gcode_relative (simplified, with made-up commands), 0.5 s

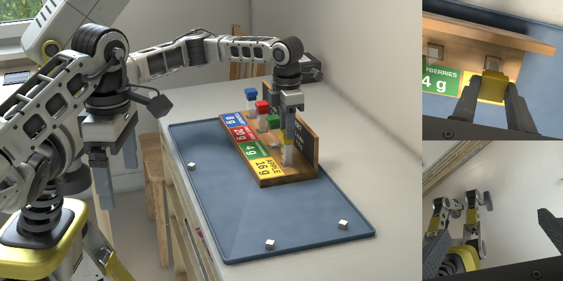R 260 -292 1178, 0 0 -100, 0 -100 0, 110. L 484 306 976, 0 0 -100, 38 -93 0, 31. Base. Camera 548 -1032 1624, -17 88 -45, 99 16 -6

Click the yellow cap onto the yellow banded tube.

T2 G91 G1 X0.2 Y0.3 Z-6.4 A0.0 B0.0 C0.0 S43.6
